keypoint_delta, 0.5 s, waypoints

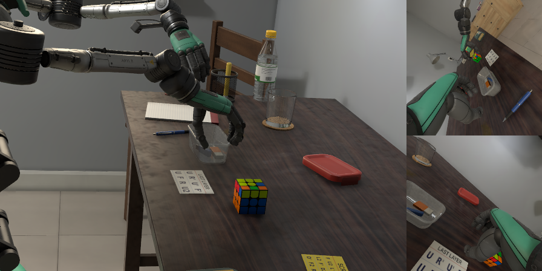R 79 490 1363, 20 98 5, 94 -21 27, 45, tips 15 16 124, 21 76 126, 4 77 125, -13 78 121, -28 82 109. L 9 443 1670, 35 93 -12, -23 20 95, 32, tips 15 -23 125, 21 -70 125, 4 -70 125, -12 -71 122, -28 -73 109. Camera 1343, 3 33 94, 100 -9 0

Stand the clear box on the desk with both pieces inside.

done
